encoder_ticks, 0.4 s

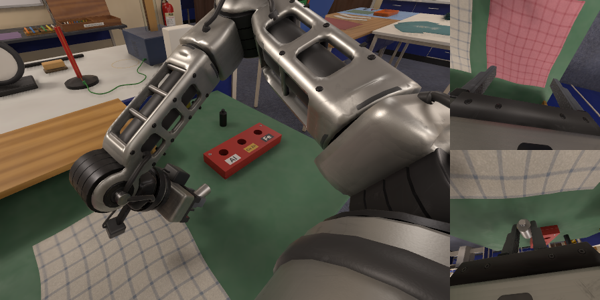R joints 109 22 -123 122 -89 97 -1, 335 -195 45, 6 -60 -80, 99 10 0, 23. L joints 110 66 -95 116 103 -98 50, 377 282 159, 0 0 -100, 0 100 0, 110. Torso joints 323. Base. Head -44 41. Camera 101 -59 404, 54 -52 -65, -69 -72 0
3284,2302,651,3437,1036,3148,2033,23,3299,2804,966,3367,3220,929,2618,110,323,0,0,2048,1548,2513

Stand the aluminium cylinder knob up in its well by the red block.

3403,2428,713,3489,1104,3158,2008,0,3300,2804,966,3367,3220,929,2618,110,323,0,0,2048,1550,2513
